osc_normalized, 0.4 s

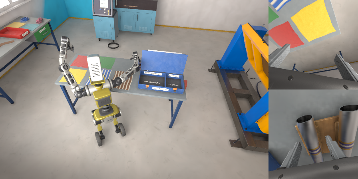R 380 -665 37, -15 -23 -96, 90 -44 -3, 60. L 476 201 423, 33 9 -94, -26 97 0, 110. Base. Camera -1138 159 1386, 61 -31 -73, -43 -90 2

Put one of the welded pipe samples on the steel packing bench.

[0.001, -0.006, -0.016, 0.000, 0.000, 0.000, -0.09, 0.000, 0.000, 0.000, 0.000, 0.000, 0.000, -1.00, 0.000, 0.000, 0.000]
